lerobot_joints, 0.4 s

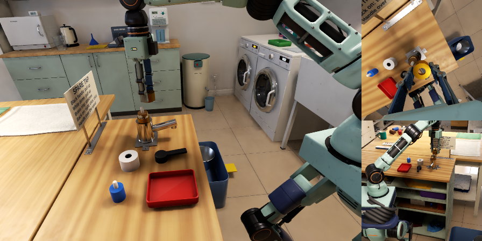R joints 61 51 52 56 -37 88 -172, 518 -379 958, 0 1 -100, -47 -88 -1, 48. Torso joints 241. Base. Camera 563 258 1206, -21 -84 -50, -96 27 -4
{"j1.pos": 60.8, "j2.pos": 51.0, "j3.pos": 52.1, "j4.pos": 55.9, "j5.pos": -37.4, "j6.pos": 87.9, "j7.pos": -171.9, "grip.pos": 35, "t1.pos": 241.2, "forward.pos": 0.0, "left.pos": 0.0, "turn_left.pos": 0.0}

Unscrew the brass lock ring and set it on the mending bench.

{"j1.pos": 72.9, "j2.pos": 48.7, "j3.pos": 52.9, "j4.pos": 65.6, "j5.pos": -36.6, "j6.pos": 82.3, "j7.pos": -169.5, "grip.pos": 28, "t1.pos": 241.3, "forward.pos": 0.0, "left.pos": 0.1, "turn_left.pos": 0.0}
